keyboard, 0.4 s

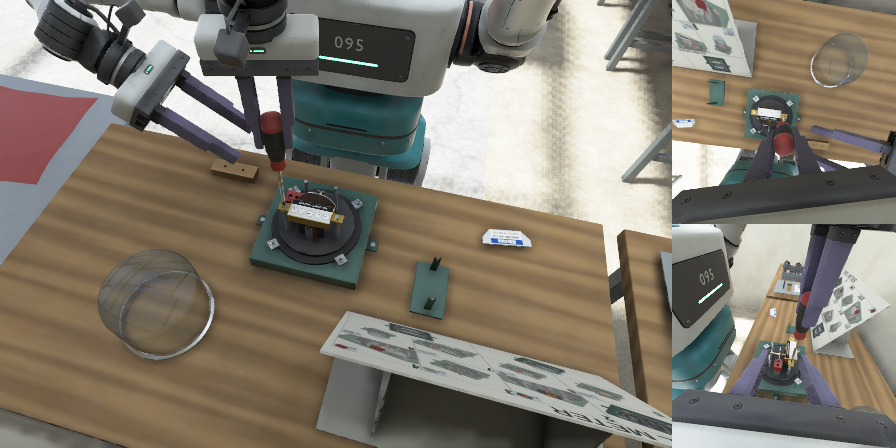R -145 479 467, 80 56 -21, -25 0 -97, 56. L -81 426 420, 0 100 0, -100 0 -3, 29. Base. Camera 1586, 1 84 54, 100 -1 0

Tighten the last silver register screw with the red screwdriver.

L> e45 x10
